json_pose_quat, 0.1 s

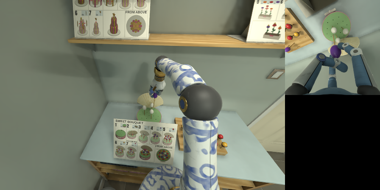R 580 134 1167, 14 4 -99, 78 61 13, 37, tips 0 28 102, 23 12 151, -22 12 151. Base. Camera 24 162 1628, 76 10 -64, 12 -99 0
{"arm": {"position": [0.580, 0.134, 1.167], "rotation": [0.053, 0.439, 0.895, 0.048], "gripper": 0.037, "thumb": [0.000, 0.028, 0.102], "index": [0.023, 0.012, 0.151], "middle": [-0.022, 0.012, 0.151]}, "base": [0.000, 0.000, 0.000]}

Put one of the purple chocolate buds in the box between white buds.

{"arm": {"position": [0.581, 0.170, 1.167], "rotation": [0.051, 0.416, 0.907, 0.049], "gripper": 0.022, "index": [0.016, 0.011, 0.149], "middle": [-0.017, 0.011, 0.149]}}
